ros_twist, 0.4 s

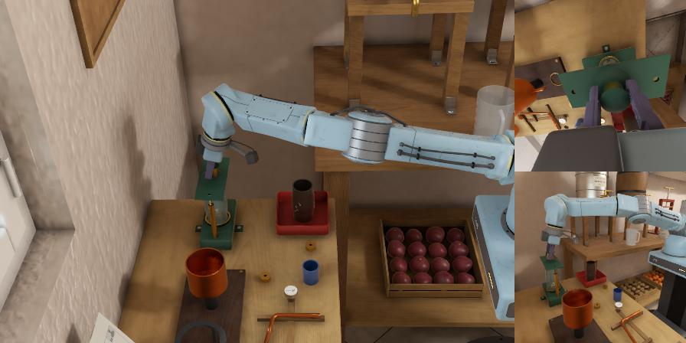R 815 -87 203, 26 0 -96, 2 -100 0, 34. Camera 544 1181 1224, 10 -78 -62, -100 -7 -6

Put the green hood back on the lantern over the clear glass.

twist: {linear: {x: 0.005, y: -0.001, z: -0.019}, angular: {x: 0.01, y: 0.12, z: 0.06}}
gripper: {position: 0.001}
